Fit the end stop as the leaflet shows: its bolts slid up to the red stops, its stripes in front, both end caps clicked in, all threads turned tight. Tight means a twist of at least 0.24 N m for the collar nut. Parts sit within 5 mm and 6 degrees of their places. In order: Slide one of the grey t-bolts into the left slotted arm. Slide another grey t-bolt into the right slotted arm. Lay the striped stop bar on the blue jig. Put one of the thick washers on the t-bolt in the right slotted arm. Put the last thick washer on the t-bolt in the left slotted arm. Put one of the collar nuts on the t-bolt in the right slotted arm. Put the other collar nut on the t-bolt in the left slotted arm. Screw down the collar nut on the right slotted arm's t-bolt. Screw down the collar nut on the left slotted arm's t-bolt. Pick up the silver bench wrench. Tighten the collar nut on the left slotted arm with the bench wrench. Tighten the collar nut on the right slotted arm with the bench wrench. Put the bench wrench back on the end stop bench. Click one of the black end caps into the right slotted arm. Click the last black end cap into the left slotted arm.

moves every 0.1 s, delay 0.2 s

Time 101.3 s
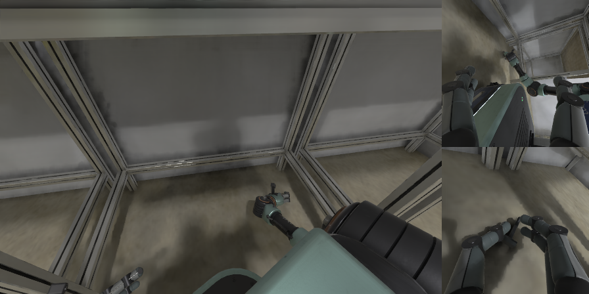C540 R581691380565549558576454454016t500483645i512516647m488516647e574627281 L448618275570524567540409491126t500575645i512426647m488426647e430623163 E466540

R500503500
R500503500
R500504500
R500499499t500498501
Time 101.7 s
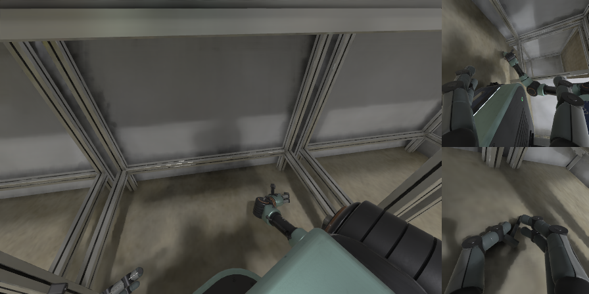C540 R581692380565549559576454454014t500485645i512516647m488516647e573627282 L448618275570524567540409490126t500575645i512426647m488426647e430623163 E466540

R501498499
Rt500497501
Rt500497501
hold
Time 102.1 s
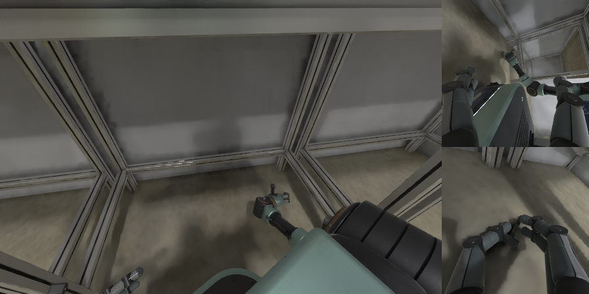C540 R581692380565549558576454454015t500484645i512516647m488516647e573627282 L448618275570524567540409491126t500575645i512426647m488426647e430623163 E466540

hold
Rt500504501i500494500m500495500
R500500500t500504500
Rt500505500m500495500
R500500500t500506500i500494500m500495500
Rt500505500i500494500m500495500
Rt500501500i500494500m500499500
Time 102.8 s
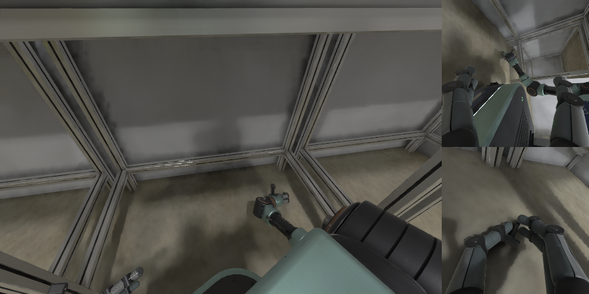C540 R581692380565549558576454454006t500488646i512511647m488511647e573627282 L448618275570524567540409491126t500575645i512426647m488426647e430623163 E466540

Rt500502499i500498499m500497499
Rt500505497i500498498m500495497
Rt500507497i500497498m500493497
Ri500498498
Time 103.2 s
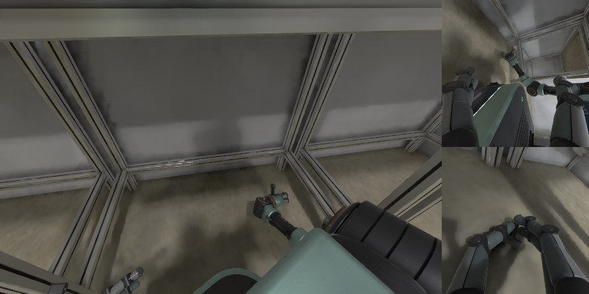C540 R581692380565549558576454454000t500491645i512505646m488510647e573627282 L448618275570524567540409491126t500575645i512426647m488426647e430623163 E466540

Ri500497499m500493498
R500500500t500501500i500499500m500495499
Rt500499501i500501501m500497499
hold
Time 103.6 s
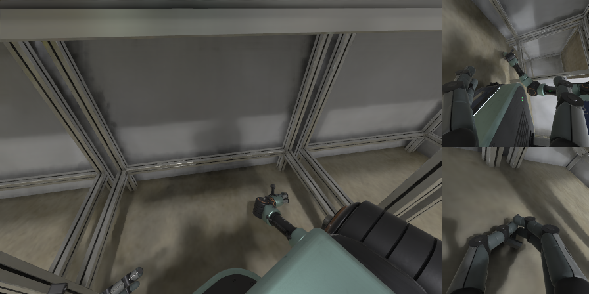C540 R581692380565549558576454454000t500494644i512504645m488509646e573627282 L448618275570524567540409491126t500575645i512426647m488426647e430623163 E466540

Rt500501500m500496499
Rt500502499i500499499m500495498
Rt500503498
Rt500504498i500498499m500494498
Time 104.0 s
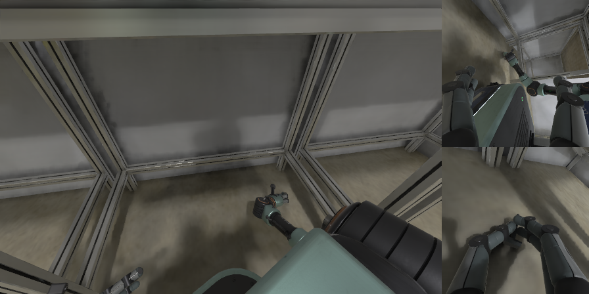C540 R581692380565549558576454454000t500493645i512505646m488509647e573627282 L448618275570524567540409491126t500575645i512426647m488426647e430623163 E466540

R500500500t500504498i500498499m500494497
R498500499500499500500
R494500497500496500500i500498499m500493497
R491499495499493501500
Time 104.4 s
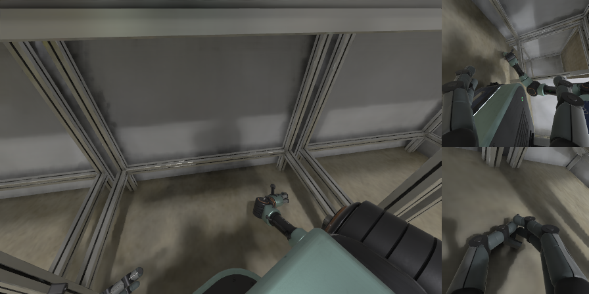C540 R581692380565549558576454454000t500493644i512504645m488508646e573627282 L448618275570524567540409491126t500575645i512426647m488426647e430623163 E466540

R489499496499490501500
R488499497500487500500
R487499498501486500500t500505498m500495498
R487499498500485500500
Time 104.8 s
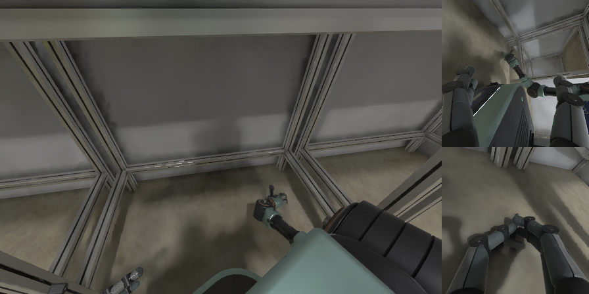C540 R576692378556550566582454466000t500494644i512503645m488508646e576627277 L448618275570524567540409491126t500575645i512426647m488426647e430623163 E466540

R487499499500484500500t500504499
R487499499500483500500t500501500i500501500m500497499
R486500499500484500500t500499500m500498499
R486500499500485500500
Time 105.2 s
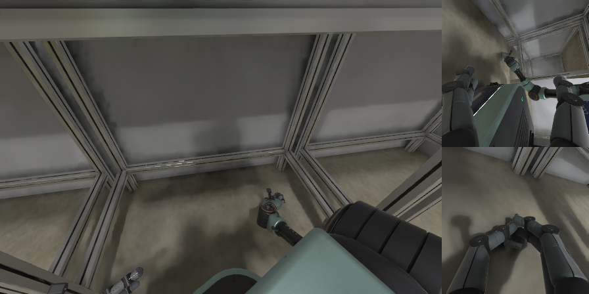C540 R570692378540550577587454485000t500495644i512504645m488508646e581625272 L448618275570524567540409490126t500575645i512426647m488426647e430623163 E466540

R488499499500487501500t500501500m500497499
R492499499500490501500i500499500
R496500499t500501500
hold
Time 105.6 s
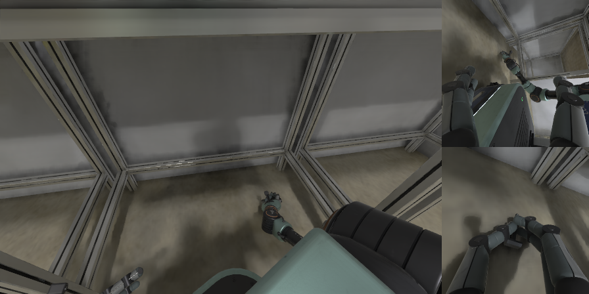C540 R565692378526550582589454500000t500494644i512505645m488508646e584623270 L448618275570524567540409491126t500575645i512426647m488426647e430623163 E466540

hold
Rm500496499
Ri500501500m500497499
Rt500494501i500506501m500503500
Rt500487501i500513501m500509500
Rt500484501i500515501m500512500
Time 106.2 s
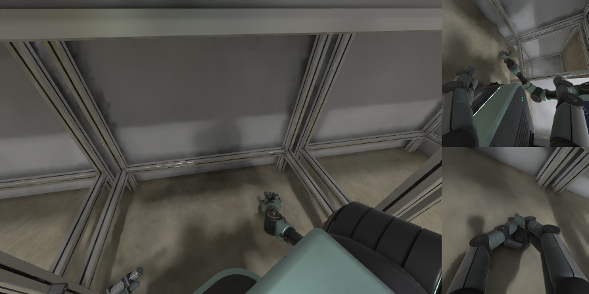C540 R565692378524550583589454502000t500494644i512506646m488509647e585623269 L448618275570524567540409490126t500575645i512426647m488426647e430623163 E466540

hold
Rt500491501
Rt500492501
Rt500491502
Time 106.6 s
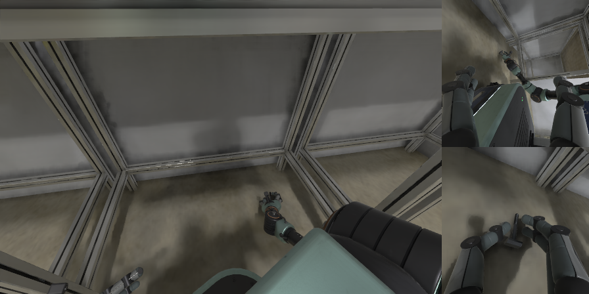C540 R565692378524550583589454502022t500482644i512521647m488521647e585623269 L448618275570524567540409490126t500575645i512426647m488426647e430623163 E466540

Rt500491502
Rt500490503
Rt500490503
Rt500489503
Rt500489503
Rt500488503
hold
Rt500487503
hold
Rt500487503
R499499501t500486504
R499494501
R500489501t500487503
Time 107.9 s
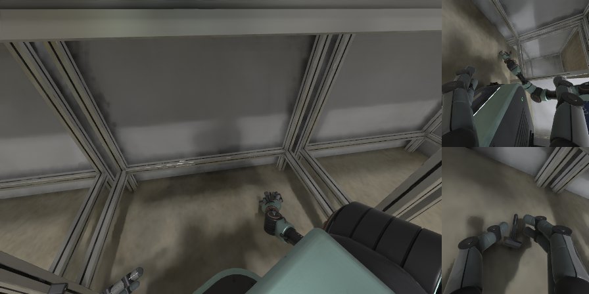C540 R565692378524550583589454502024t500480645i512521647m488521647e585623269 L448618275570524567540409490126t500575645i512426647m488426647e430623163 E466540

R501485503497501501500
R502484504492503504500t500503499
R501488505485506507500t500510498
R501493504480508510500t500511498
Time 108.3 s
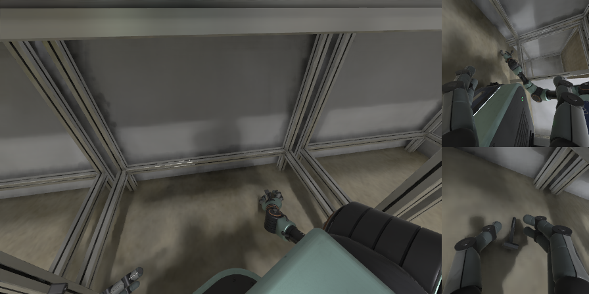C540 R565686378524555580590457502037t500467648i512521647m488521647e590620272 L448618275570524567540409491126t500575645i512426647m488426647e430623163 E466540

R500496504479509511500
R501496504478509511500
R501497504478509511500
R501497505478509511500
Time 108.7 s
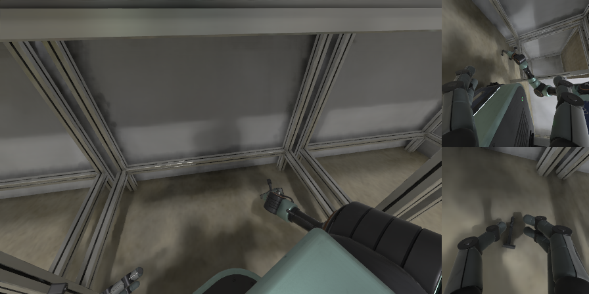C540 R565685379523578558596471501027t500477646i512521647m488521647e595614284 L448618275570524567540409491126t500575645i512426647m488426647e430623163 E466540

R501498505478509511500
R502497505478509511500
R502497505478509511500
R502498505479509511500
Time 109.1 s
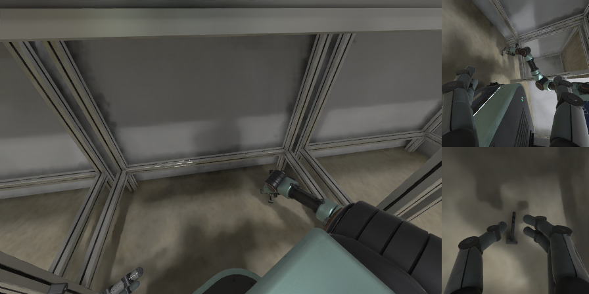C540 R566685381515595528599486496026t500478646i512521647m488521647e594609297 L448618275570524567540409491126t500575645i512426647m488426647e430623163 E466540

R501499505480509510500
R501499504482508509500
R501498503487505506500
R501498502492503504500
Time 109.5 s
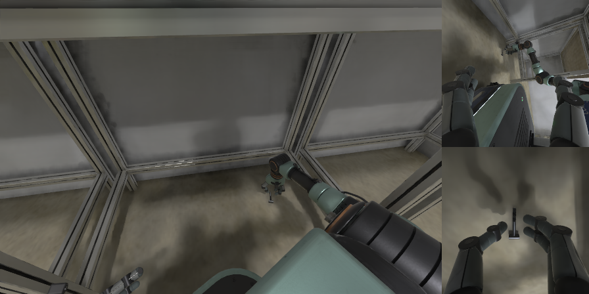C540 R566685382502600499599497486026t500478646i512521647m488521647e586608308 L448618275570524567540409491126t500575645i512426647m488426647e430623163 E466540

hold
hold
R500499500500500500500
hold
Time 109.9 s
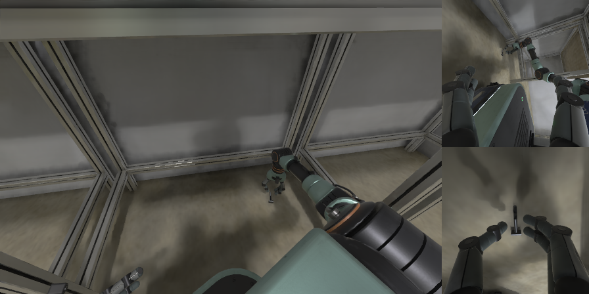C540 R566685382498600491599500483026t500478646i512521647m488521647e583608312 L448618275570524567540409491126t500575645i512426647m488426647e430623162 E466540

hold
Rt500499500i500501500m500501500
Rt500490503i500511503m500510503
Rt500475504i500526504m500525504
Rt500460502i500542502m500542502
Rt500457497i500542498m500542498
